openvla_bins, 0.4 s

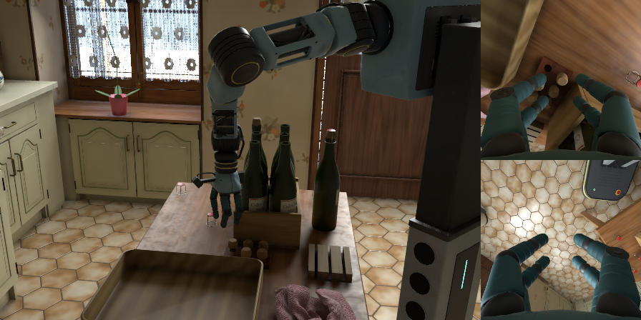R 622 -275 1755, -2 94 34, -72 23 -65, 33, tips 19 -25 131, 19 25 131, -19 25 131, -19 -25 131. L -37 152 1354, 0 94 33, -38 -31 87, 38, tips 18 27 131, 19 -27 131, -19 -26 131, -19 27 131. Base. Camera 724, 1 -94 -34

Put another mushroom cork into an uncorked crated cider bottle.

128 128 128 128 128 128 75 128 128 128 128 128 128 128 128 128 128 128 128 128 152 137 128 128 128 89 128 128 128 128 128 128 128 128 128 128 128 128 128 128 128
